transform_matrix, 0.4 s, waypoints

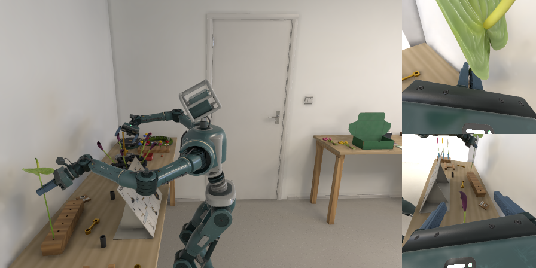R 562 -183 329, 11 93 -34, 93 3 37, 110. L 667 517 304, 73 54 -42, 63 -77 9, 4. Base. Camera -74 1452 837, 8 -96 -28, -100 -8 0
right matrix: -0.357 0.928 0.105 0.562 0.358 0.032 0.933 -0.183 0.863 0.371 -0.343 0.329; gripper: 0.110
left matrix: 0.273 0.628 0.728 0.667 0.326 -0.773 0.545 0.517 0.905 0.088 -0.416 0.304; gripper: 0.004
base: 0.000 0.000 0.000

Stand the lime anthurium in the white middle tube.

left matrix: 0.276 0.620 0.735 0.682 0.303 -0.782 0.545 0.371 0.912 0.072 -0.404 0.370; gripper: 0.006
